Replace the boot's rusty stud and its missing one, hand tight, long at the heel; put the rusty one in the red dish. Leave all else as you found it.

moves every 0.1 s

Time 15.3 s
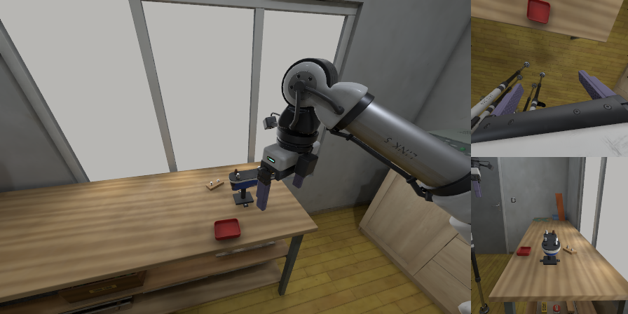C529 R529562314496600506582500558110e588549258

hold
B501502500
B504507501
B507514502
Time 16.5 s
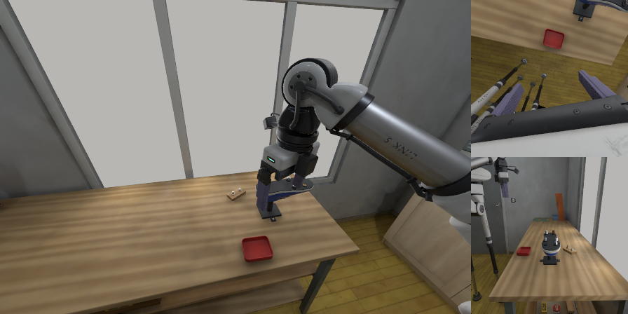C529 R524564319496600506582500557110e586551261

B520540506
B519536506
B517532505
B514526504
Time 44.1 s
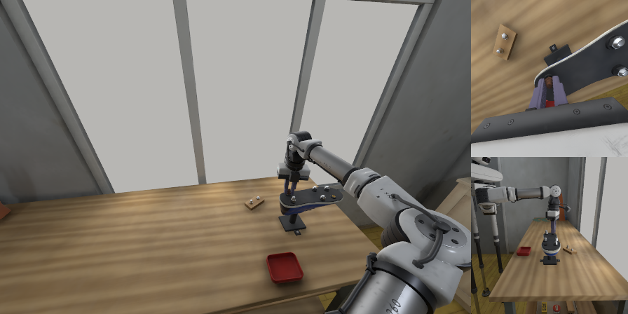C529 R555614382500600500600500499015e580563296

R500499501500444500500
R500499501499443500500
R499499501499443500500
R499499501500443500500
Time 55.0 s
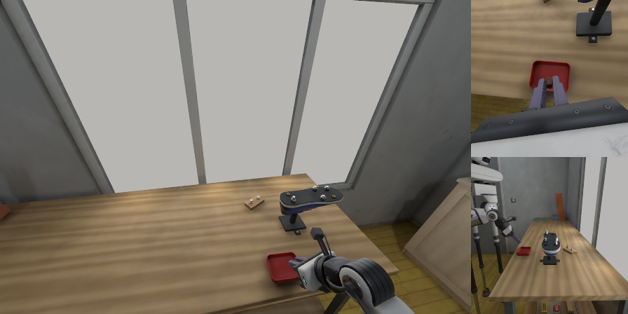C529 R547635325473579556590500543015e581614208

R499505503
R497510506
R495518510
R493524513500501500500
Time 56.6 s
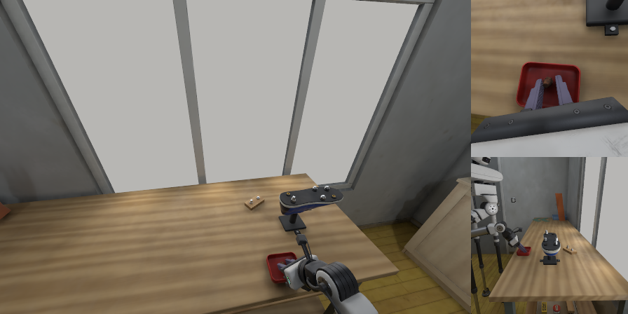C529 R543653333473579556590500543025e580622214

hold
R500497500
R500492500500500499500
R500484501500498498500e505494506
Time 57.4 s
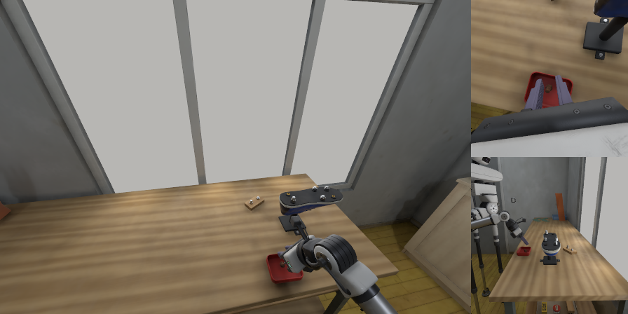C529 R542637337476584549582491556025e589612225

R490462534494479483500
R486468543493476483500
R484475549492475484500
R484483553492475485500
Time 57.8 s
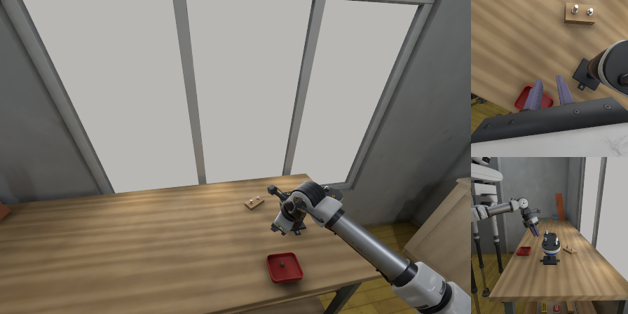C529 R537626352482592535559482579028e595591258

R483490555492475486500
R483498555492474487503
R483504555491474488500
R485510553491474489500
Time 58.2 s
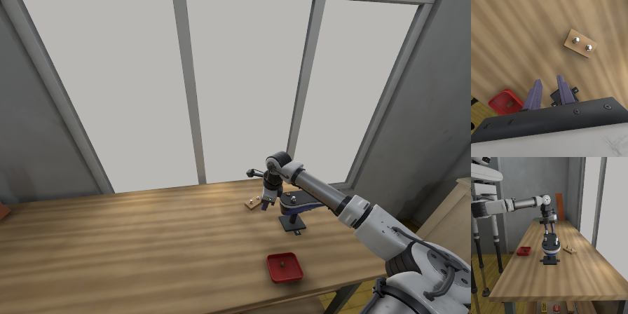C529 R529625378492598515518486597031e585579291

R486516550491475491500
R488521544492479493500
R489524539493483494500
R492524531495487496500
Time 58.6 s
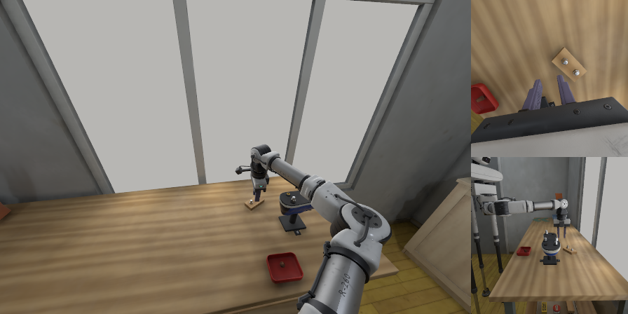C529 R524632393498600503491497600031e568578313

R494522524497492497500
R497518515499496498500
R499512509
R500506505
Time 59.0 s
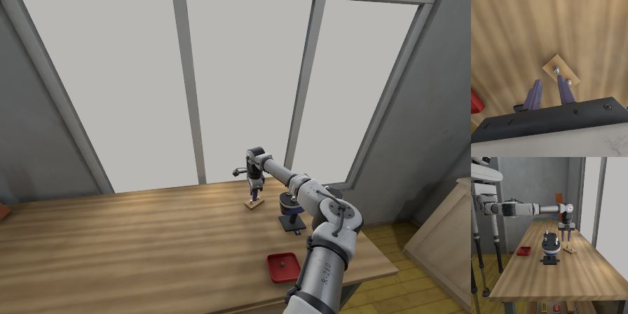C529 R521639401501600500482500598031e561581320

hold
R500501500
hold
hold
hold
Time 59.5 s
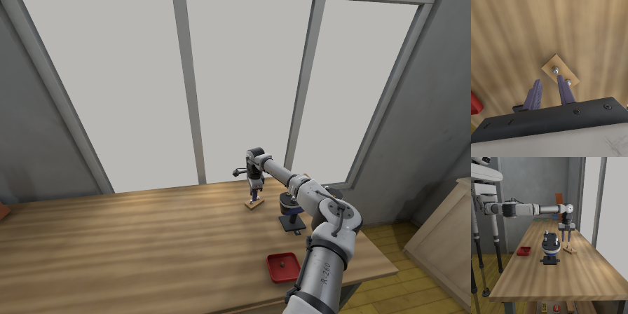C529 R521639401501600500483500598031e560581320

hold
R499505503
R498510505
R497518508
R497522508
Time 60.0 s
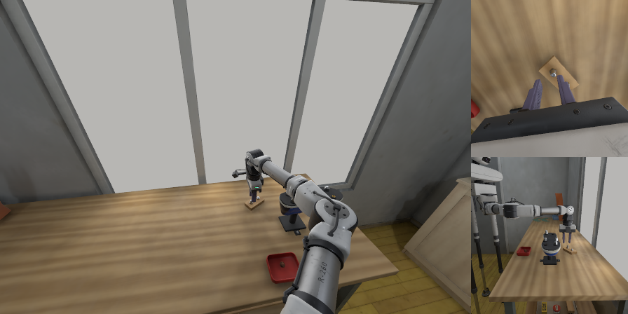C529 R521643403501600500483500598031e559583321

R498522506
R498519503500500501500
R500513501
R500507500500500500500
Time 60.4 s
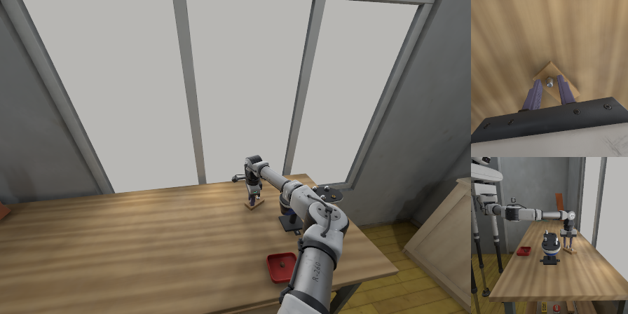C529 R520651405500600500483500599031e557587323

R500503500
hold
hold
R500500500500500500478
hold
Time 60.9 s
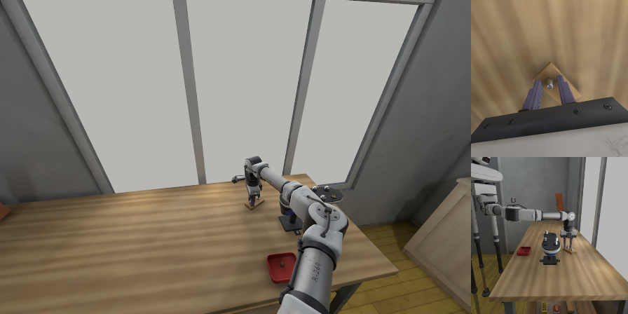C529 R520652405500600500483500598031e557587323

hold
hold
hold
hold
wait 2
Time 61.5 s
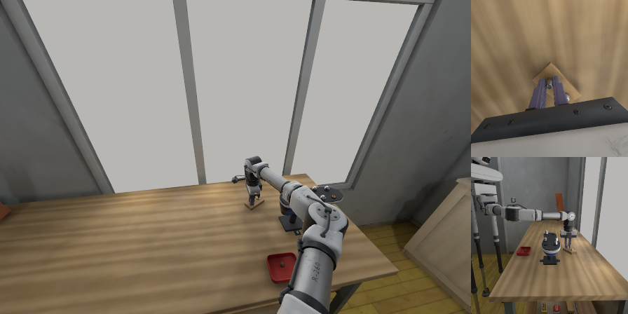C529 R520652405500600500483500598015e557587323

R500495500500498500500
R501488499500495500500
R503476498500488500500
R507465496500481500500
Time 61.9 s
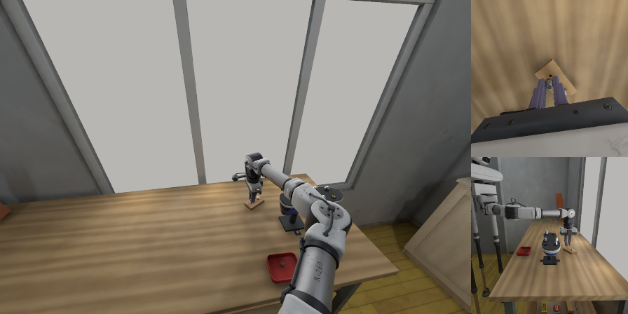C529 R520647404500600500475500597015e558585322

R512453492499473500500e509480493
R516446489499467500500
R522444485499463500500
R527445483499461500500
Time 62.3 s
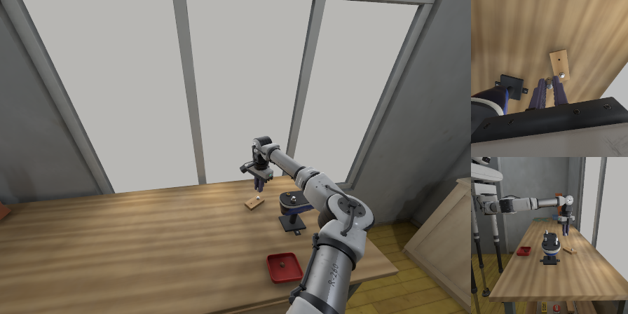C529 R528623399500600500430500572015e563575318

R532448480499461500500
R535453477499461500500
R538462475499463500500
R539472475499467500500e520480469
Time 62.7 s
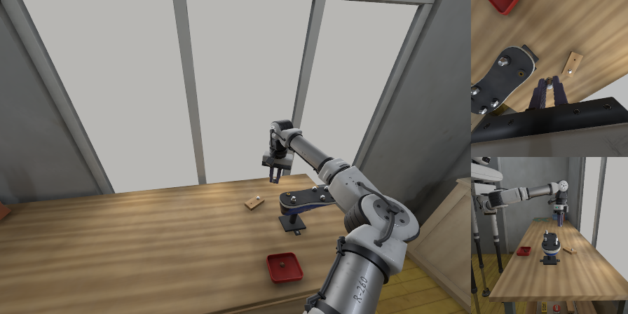C529 R541607391500600500405500531015e571567308

R536484477499474500500e518483471
R530493480500481500500
R521501486500489500500
R513504492500495500500
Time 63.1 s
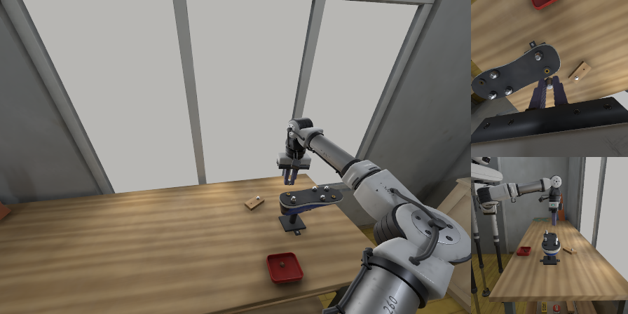C529 R555603383500600500400500502015e578563298

R506504497
hold
hold
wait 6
R500503500
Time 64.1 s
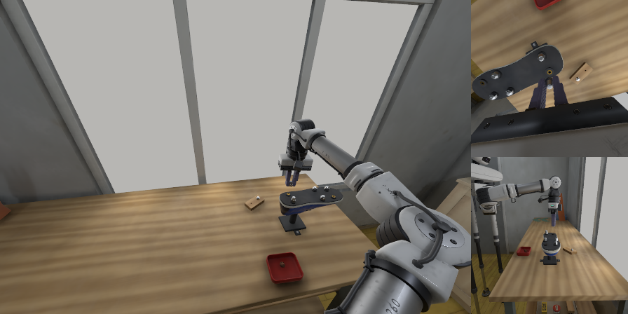C529 R555604382500600500400500502015e579563297

R500508500
R500515500
R500520500
R500520500
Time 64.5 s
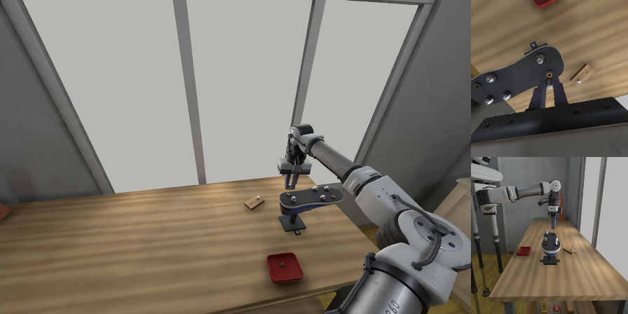C529 R555609382500600500400500501015e580566297

R500517500
R500511500
R500508500
R500505500
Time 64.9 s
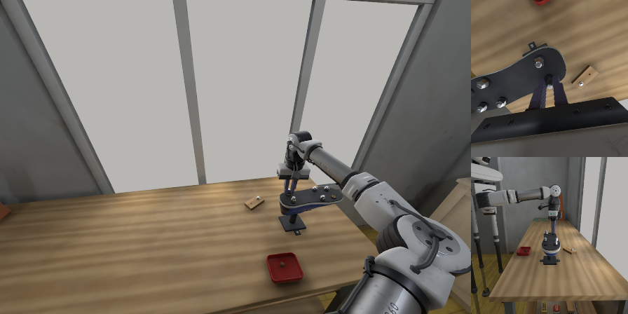C529 R555614382500600500400500502015e580569297

R500504500
hold
R500504500499503500500
R500504500499523500500
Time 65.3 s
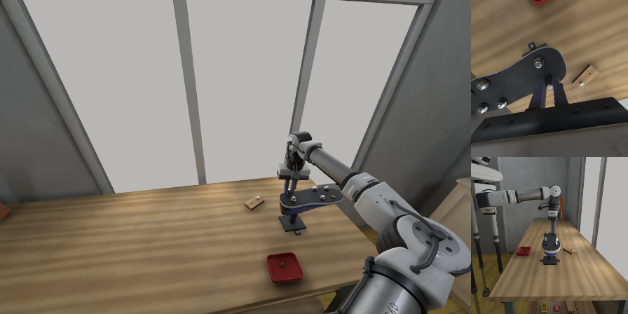C529 R555614383500600500400500506015e580569297

R500504500500544500500
R500504500500556500500
R500504500500559500500
R500504500500559500500
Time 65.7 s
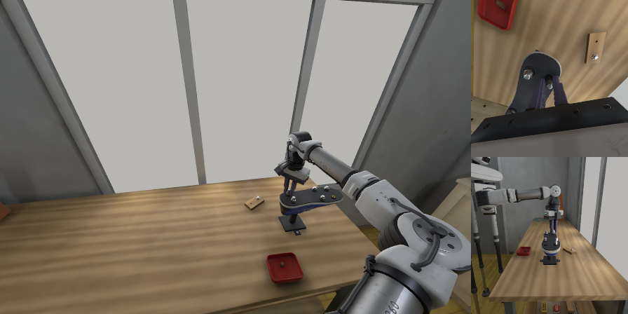C529 R555614383500600500433500574015e580567297

R500504500500559500500
R500504500500559500500
R500504500500559500500
R500504500500559500500
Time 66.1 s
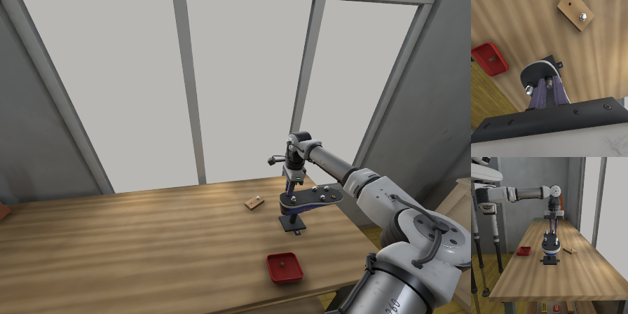C529 R555614383500600500499500600015e580564297

R500504500500559500500
R500504500500559500500
R500504500500559500500
R500504500500559499500
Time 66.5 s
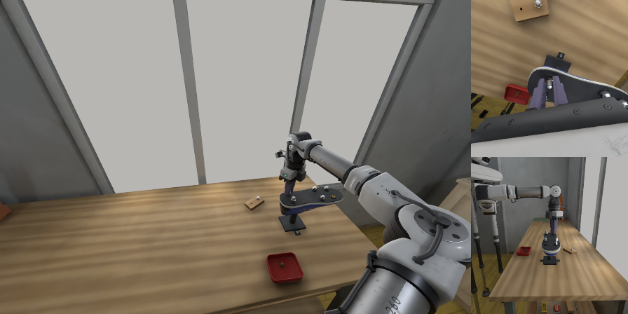C529 R555614383500600500580500560015e579561296

R500504500500559499500
R500504500500559500500
R500503500501559500500
R500503500500559499500
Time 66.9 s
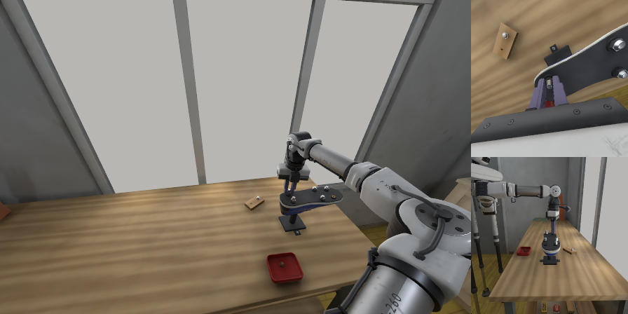C529 R555614383500600500598500481015e578557296

R500502500500559500500
R500502500500559500500
R500501500500559500500e500501500
R500501500500559499500
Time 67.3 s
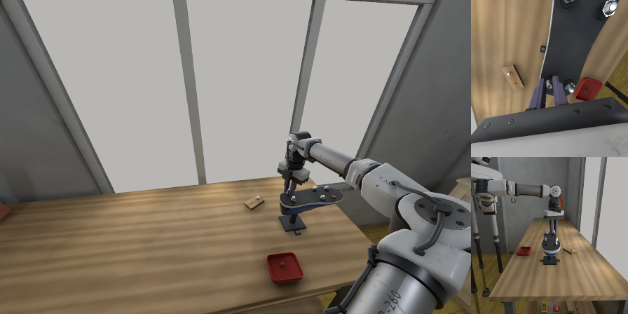C529 R555614383500600500561500421015e577554295

R500500500500560499500e499498499
R500500500501559499500e501502500
R500499500501559500500
R500499500501559500500e499496500
